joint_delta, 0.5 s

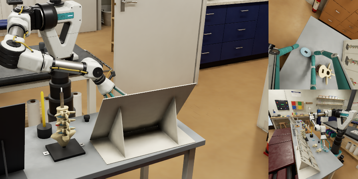R joints 86 35 -104 109 -108 39 -86, 477 94 27, 20 55 -81, 96 -27 6, 44, tips 0 -68 200, 8 5 200, -7 4 199. Torso joints 316. Base. Camera 1762 -909 849, -71 58 -40, 62 78 4

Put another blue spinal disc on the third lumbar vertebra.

R488499496492493490493501t500500500i500500500m500500500 B500500500
